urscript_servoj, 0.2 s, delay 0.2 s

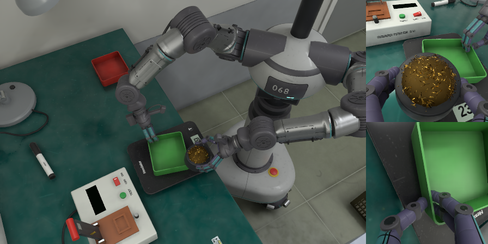R joints 141 15 -39 95 46 -63 -96, 329 -328 38, 20 41 -89, 85 38 36, 0, tips 0 -4 96, 8 6 97, -8 6 97. L joints 112 -2 68 81 99 17 -70, 378 -182 96, 31 -78 -54, -93 -36 -1, 59, tips 0 37 96, 8 -33 97, -8 -35 97. Torso joints 129. Camera 763 -118 844, -53 -15 -84, -28 96 1
servoj([2.4583, 0.2631, -0.6779, 1.6609, 0.8098, -1.0952, -1.6728]) # right
rq_move(255) # right
set_thumb([0.000, -0.004, 0.096]) # right
set_index([0.008, 0.006, 0.097]) # right
set_middle([-0.008, 0.006, 0.097]) # right
servoj([1.9570, -0.0264, 1.1953, 1.4178, 1.7203, 0.2954, -1.2233]) # left
rq_move(74) # left
set_thumb([0.000, 0.037, 0.096]) # left
set_index([0.008, -0.033, 0.097]) # left
set_middle([-0.008, -0.035, 0.097]) # left
set_torso([0.129])

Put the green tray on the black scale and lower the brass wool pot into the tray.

servoj([2.4585, 0.2637, -0.6774, 1.6611, 0.8100, -1.0950, -1.6738]) # right
set_thumb([0.000, 0.003, 0.092]) # right
set_index([0.008, -0.001, 0.094]) # right
set_middle([-0.008, 0.000, 0.094]) # right
servoj([1.9571, -0.0837, 1.1874, 1.3763, 1.7063, 0.2895, -1.1854]) # left
rq_move(118) # left
set_thumb([0.000, 0.005, 0.090]) # left
set_index([0.008, -0.008, 0.093]) # left
set_middle([-0.008, -0.009, 0.094]) # left
